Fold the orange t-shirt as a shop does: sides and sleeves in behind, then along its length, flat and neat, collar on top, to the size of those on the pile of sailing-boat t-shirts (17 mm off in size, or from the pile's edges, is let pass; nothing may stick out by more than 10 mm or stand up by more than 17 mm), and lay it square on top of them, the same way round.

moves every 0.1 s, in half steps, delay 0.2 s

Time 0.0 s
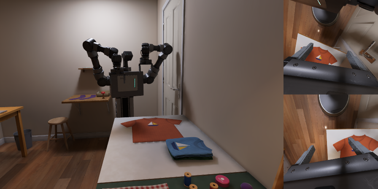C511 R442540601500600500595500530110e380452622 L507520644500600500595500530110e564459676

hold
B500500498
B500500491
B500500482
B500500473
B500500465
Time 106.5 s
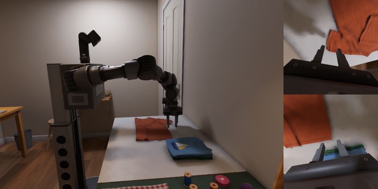C511 R544600486500600500600500508036e504506446 L552601555500600500413500549036e499508581

R492536499 L498536498
R494538499500500500497 L500538498502500500497
R494538501 L502538498
R492534501 L501534496
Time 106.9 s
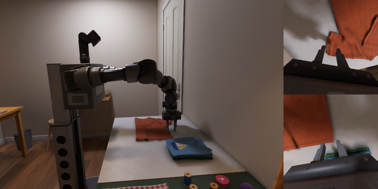C511 R542608486499600500600501508033e505511446 L552608554499600500413499549033e499514579

R492528499 L500528498
R494520499 L498520498
R498510500 L500510500
R500504500500500502500
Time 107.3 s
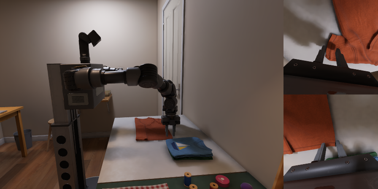C511 R541614486499600500600501509033e505515446 L552614554499600501413499549033e499519576

hold
hold
hold
hold
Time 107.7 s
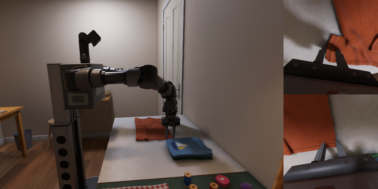C511 R541615486499600500600501508033e505515447 L552615554499600501413499549033e499519576

R500502500 L500504500
R500506500 L500506500
R498508500 L498508500
R498506502 L500506500
R500504500 L500506500
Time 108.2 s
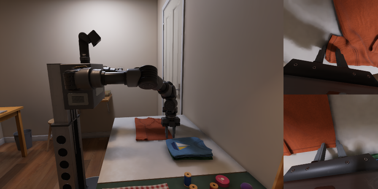C511 R540616486499600500600501509033e505516447 L552616554499600501413499549033e499520576

R500504500500500500497 L500506500
R500506500500500500509 L500506500
R500506500 L500506500
R500506500 L498506500
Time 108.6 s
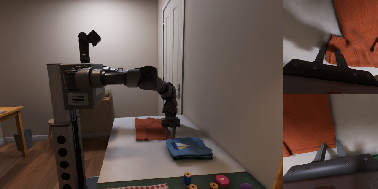C511 R540617486499600500600501509032e505517447 L552617554499600501413499549033e499521576

R500508500
L500508500
hold
hold
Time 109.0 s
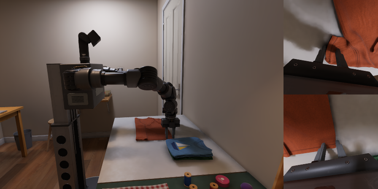C511 R540617486499600500600501509032e505517447 L552618554499600501413499549033e499521575

R500506500500502500490 L500506500500500500492
R500508500500502500490
R498506500500500500490 L498506502500500500485
R496506499500500500490 L498506504
R496506499500500498490 L498508504500500500491
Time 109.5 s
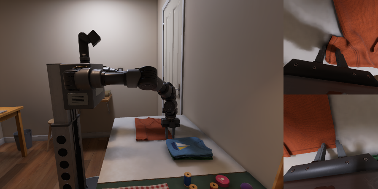C511 R540617486498600500600502508023e505517447 L551617554499600501413499549020e499521575

R494506499 L496508503500500500491
R494508499500500500494 L494506503
R492506499500500502494 L493506505500500500495
R492506499 L493508505
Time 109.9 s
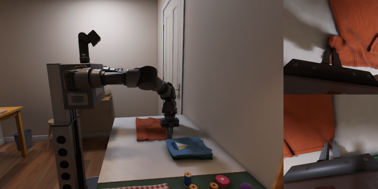C511 R539617486499600500600501508006e505517446 L551617554499600501413499549008e499520577

hold
hold
L498506502
hold
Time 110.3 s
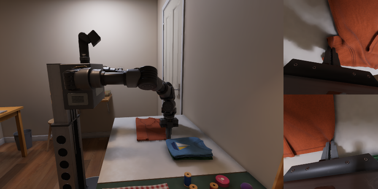C511 R538617486499600500600501508004e505517446 L550617555500600501413499549003e499520579

R500506498500500500500
hold
hold
R498504498 L498498502500498502500
R498502498500500500500 L496488501502496502500
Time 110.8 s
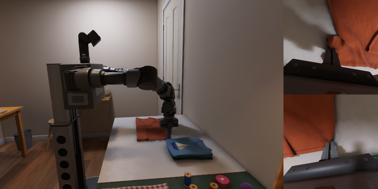C511 R538617486499600500600501508004e505517445 L550617555500600501413499549003e500520579

R498498500500500498500 L494474501504492502500
R498492500501500496500 L490462499506490501500
R496486499501500494500 L484454498508488503500
R496484499501500494500 L482450500510486503500
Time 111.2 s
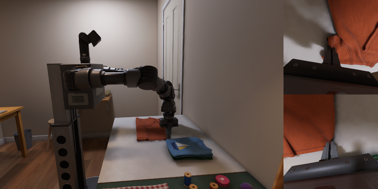C511 R538617486500600500600500508004e505516444 L548613555498600503411497545003e500516580

R494484499501500494500 L480452499510484501500
R494484499501500494500 L480456499510484499500
R494482499501500492500 L478460499512484498500
R492480499501500490500 L476462499512482498500
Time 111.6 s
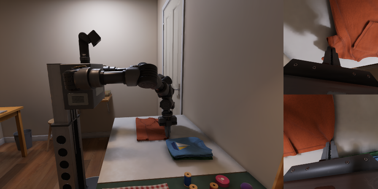C511 R537613486505600500600495508004e504513441 L544603555497599510406494535003e499508579

R490482499501500490500 L474466499513482496500
R488482497501500490500 L472470498513482496500
R488484498502500488500 L472474498511484495500
R488484498502500488500 L474476499509484495500
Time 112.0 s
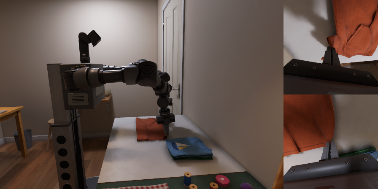C511 R535610486512599501599488508004e503510437 L539596555498598518403494522003e498502579

R486486498502500488500 L474478499507484491500e494468499
R486486498502500488500 L472480496507484489500e492464501
R484488498502500488500 L470482496508484487500e492466499
R484488498502500488500 L470482496506484487500e492468497
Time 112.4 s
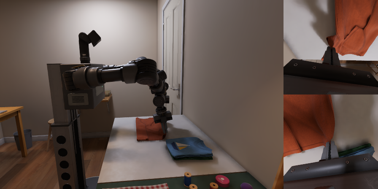C511 R532607485521598502597479508004e502508433 L534591554502597524401499511003e497496579

R484490500502500488500 L472486498505484489500e492472497
R484490500500500488500 L472488498505486489500
R484492498499500490500 L474490499505488489500
R486494498501500492500 L478492499505490491500e495484491
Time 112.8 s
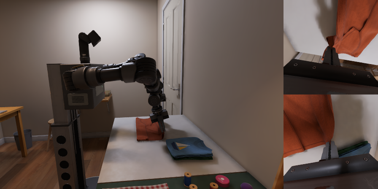C511 R529604485529596503595471508004e502507431 L528588553508596528400508500003e496491579

R490496499501500494500 L484496498503492494500e494482487
R492498499501500496500 L488498498502494496500e494484485
L492500499
L498498500500498498500
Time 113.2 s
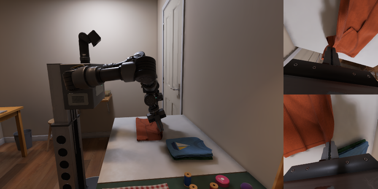C511 R527603485534594503594466508004e502506430 L524587553511594532401513495003e495488577

L500500500
hold
hold
hold
R498500500500500498500 L496500499500498498500
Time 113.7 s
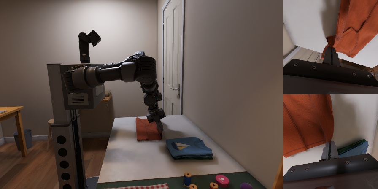C511 R527603485534594503594466508004e502506430 L524587553512594532401514494003e494487576

R496500499501500496500 L492500501499496496500
R494500499501500494500 L488502500499494492500
R492500501501500492500 L486504498499494490500
R490502501499502490500 L482506498500492488500
R488502498500502488500 L480508499498490486500
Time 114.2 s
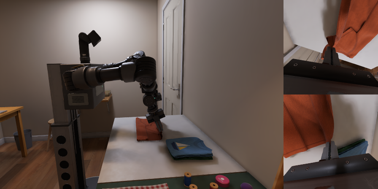C511 R526603485537593504593463508004e502506430 L522588553514594532402518491003e494487577

R490504499500500488500 L478510499498490484500
R490504501502500488500 L478512499498490484500
R490504501502500488500 L478514499498490484500
R492504499502500488500 L478514499498490484500
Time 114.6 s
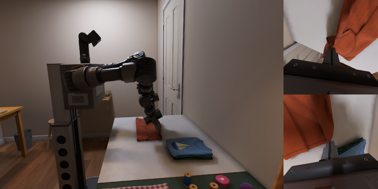C511 R524604485544590503589456507004e502508432 L518589553522592532405528484003e495488577

R492506499500500488500 L478516499498490484500e497500473
R492508501501500490500 L478518499498488484500e495492463
R490510501501500490500 L478518499496488483500e496500467
R492512497501500490500 L478520497494488483500e501512476
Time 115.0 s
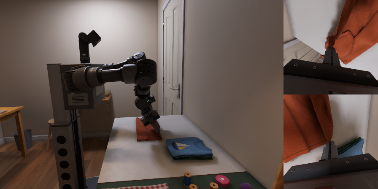C511 R522605485552586504585448507004e503510434 L514593553531590532411539477003e494488572

R492514499499500490500 L478524499494490485500
R494512501499500490500 L480526501494490485500
R494514501501500490500 L480530501494488485500
R494512499501500490500 L480532499494488485500
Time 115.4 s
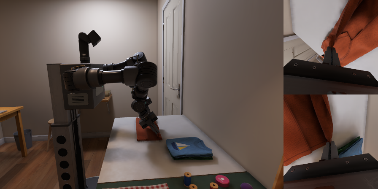C511 R520608484557582504581442507004e504513438 L509597552538587531418547468003e495492567

R494512497501500492500 L478534497496488485500
R494512499501500492500 L480536499496488485500
R496512499501500492500 L482536500498490488500
R496510501501500494500 L484534500497492492500
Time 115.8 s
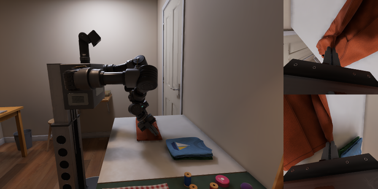C511 R519610484562578505578437506004e504517442 L505604552544584532426554460003e495500560

R498508500499500496500 L488528500499492494500
R498506500 L492520501499494496500
R500502500500500498500 L496510499
hold
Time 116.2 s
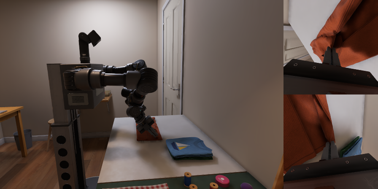C511 R518612484565575505575434506004e505520445 L502611553547582533432558454003e495507555

L500500500
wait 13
R502496500500500500540 L502498502500500500540
R506494501 L505496505500500500540
R510492501 L507492507500498500540
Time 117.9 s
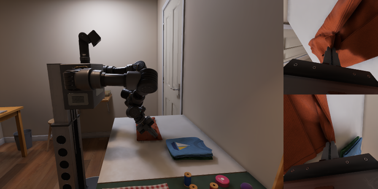C511 R519612484566575505575434506004e505520444 L502611553547582533433558454003e495508556

R510490501 L509492507500500500535
R510490501 L509492505500500500500
R508492501 L507492505
hold
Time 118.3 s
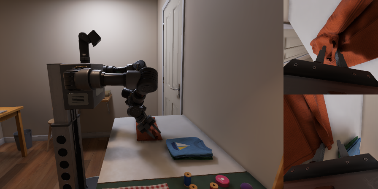C511 R521611484566575505575434506044e504518442 L503610554547582533433558454043e495506558

hold
R496496499 L498496498
R492492499 L494492497
R490488499 L493488495
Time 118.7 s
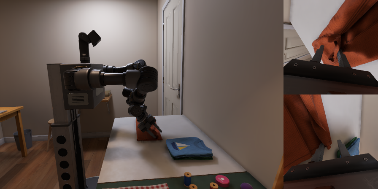C511 R521610484566575505575434506044e504517442 L504609554547582533433558454044e495505558

R488486498e501480522 L491486495
R486486500e502472534 L491482495
R486484500500500502500e501470526 L491482495
R490480499498502512500 L495480495495508509500
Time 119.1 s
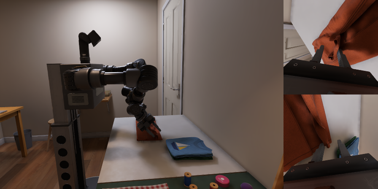C511 R519608484566575505575434506044e505514446 L503607553547582533433558454044e495503557

R494478497497502524500 L500480498492514517500
R496476498496500530500 L506476501489518521500
R496474499498498530500 L504478501489518523500
R494474499498498530500 L502476500489518523500e499464585
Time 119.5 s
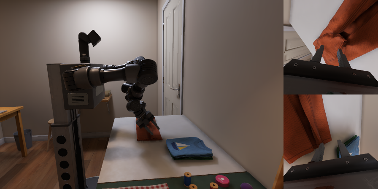C511 R517603484558582504581442506044e503506440 L502602552543586527426551456044e496496567

R496474499498500528500 L502478500489516521500
R494478499499500526500 L502478500490516519500
R496478499499500526500 L502480500490514517500
R496480499497500524500 L502482500492512517500
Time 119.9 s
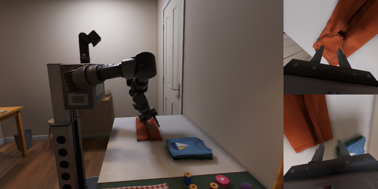C511 R516598484540592503591460507044e501500432 L502598552532594516414535463044e496490584

R496482499497500520500 L502484502494512515500
R496486499498500518500 L500486502494512513500
R498486500500500516500 L500486500495510511500
R498488500500500512500 L500490500495506509500
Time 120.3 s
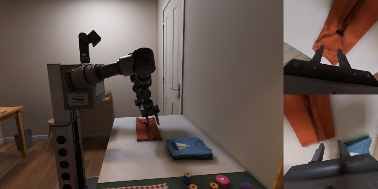C511 R515594484524597502597476508044e500496430 L503594553522597508407523470044e494488594

R498490498499500510500 L502492500495504507500
L500494500497504506500
R500496500499500504500
hold
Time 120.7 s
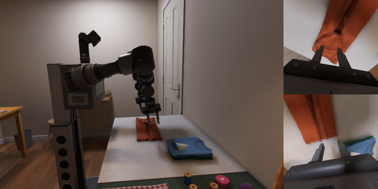C511 R515592483516599501598484508044e499495429 L503592553516599504405516474044e493487599

hold
hold
B500500495
B500500481
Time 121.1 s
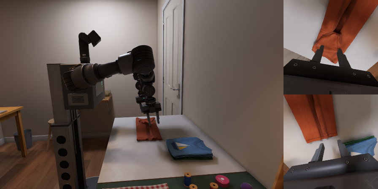C511 R515592483515599501599485508044e499494429 L503592553515599504405515474044e493487599

R498500498 B500500463
L501498494 B500500451
B500500451
B500500461
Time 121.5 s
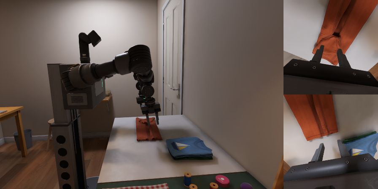C511 R512592475515599500599485501044e490494420 L505592545515599503403515481044e500487589

L499500504 B500500480
hold
R501498508
R501500504 L499500504
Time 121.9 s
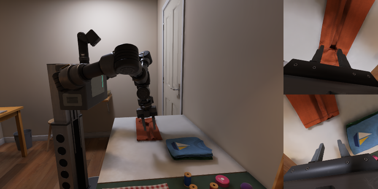C511 R507592462515599499599485491044e483494412 L507592533515599502402515491044e505487581

hold
hold
hold
hold
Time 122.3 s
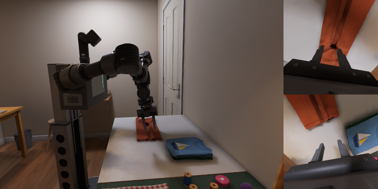C511 R508592463515599499599485492044e483495413 L507592534515599502402515490044e505487581

R496500501500496500500 L504500497500496500500
R492500501498490500500 L509500491500490502500
R486500500498486500500 L514500486498484502500
R481500504498480502500 L519500480498480502500
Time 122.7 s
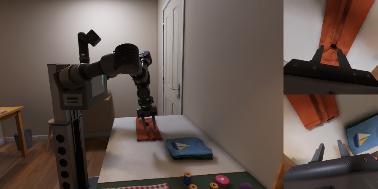C511 R507592464515599499599485494044e483494413 L508592534515599502402515488044e505487581

R475500505498474502500 L525500477498476504500
R473500507496470501500 L528500471496470503500
R471500506496468501500 L530500468496466503500
R471500508496464501500 L531500466496464503500
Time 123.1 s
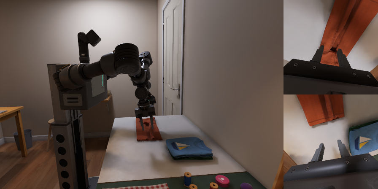C511 R503592464514599499599486510044e483494413 L512592529513599502405513473044e506489578

R471502508496464501500 L529498463496464503500
R472502511496464501500 L527500463496464503500
R476502511496464501500 L523500463496464503500
R480502512498464502500 L519500462496464503500
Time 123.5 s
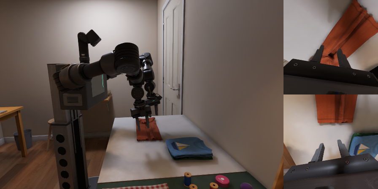C511 R497592466514599500593487534044e483494414 L518592522509600502414509449044e506492572

R482502512498464502500e502496512 L513498459496464503500
R486502512496464501500 L509500459496462503500
R490502513496462501500 L505502458498462504500
R494504515496462501500 L505504460498464502500
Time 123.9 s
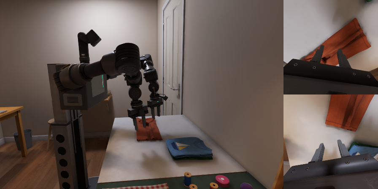C511 R493593468513599501581489557044e484493416 L522592514506600501430505428044e506495566

R496506516496464501500 L503506460500464502500
R498508516498464502497 L501508458500464502497
R498510518498464502497 L502512456500462502500
R498512518498464502500 L501516458500462502500
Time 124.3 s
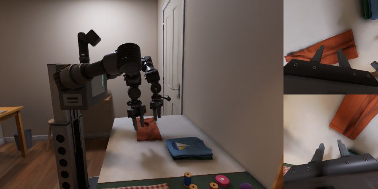C511 R492594472512599501563492577044e486494419 L522593505503600501452503412044e506499558

R497514520498464502500 L501518458500464502500
R497516520498464502500 L501518458500464500500
R499518520498466502500 L501518458500466500500
R499518520498468502500e509508525 L501518460500468500500
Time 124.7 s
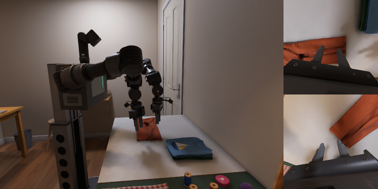C511 R492596475510600502541494591041e487497422 L523596496501600502477502403041e504505548

R500516518498472502500 L500516466500472502500
R500512514498476500500 L499514474500476502497
R499510510498484500500 L499512480500482500497
R499506508498488500500 L500508484500488500497
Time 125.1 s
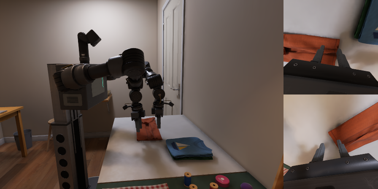C511 R492600479508600503520496598041e489498426 L523599489500600502499502400041e501510540

L501504492500494500500
R500500502
hold
hold
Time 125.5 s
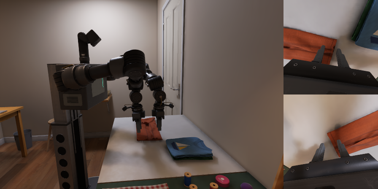C511 R492601480508600502513497599041e490499428 L523601486499600502506502400038e500512537

hold
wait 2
R500508500 L498506498
R500516500502500502500 L498516498
R502526502 L499526496
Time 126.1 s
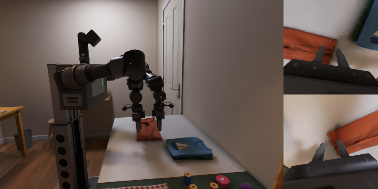C511 R492601481508600502513497599041e490500428 L523601486500600502506502400038e500512537

R502532502 L501532496
R502534502502498502500 L501534494
R500534502 L501534496
R502534502 L499532496
